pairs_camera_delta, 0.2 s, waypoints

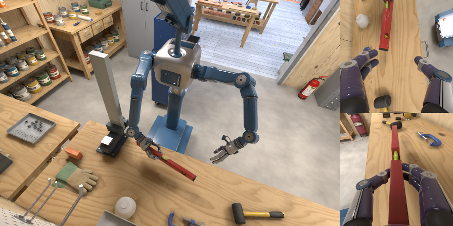R -72 280 1073, 72 69 6, -54 61 -58, 16, tips 0 -16 145, 12 17 147, -12 17 146. L 270 258 976, -69 55 47, 38 -28 88, 79, tips 0 49 146, 12 -48 146, -12 -48 147. Camera 1098, 7 -65 -75

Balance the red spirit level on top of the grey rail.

R: position x=-1 y=-4 z=-7 rotation rx=-0.2 ry=+0.2 rz=-0.2 grip=-15 thumb thumb_x=+0 thumb_y=+29 thumb_z=-16 index index_x=+0 index_y=-25 index_z=-11 middle middle_x=+0 middle_y=-23 middle_z=-11 | L: position x=+0 y=+0 z=+0 grip=+1 thumb thumb_x=+0 thumb_y=+0 thumb_z=+0 index index_x=+0 index_y=+0 index_z=+0 middle middle_x=+0 middle_y=+0 middle_z=+0
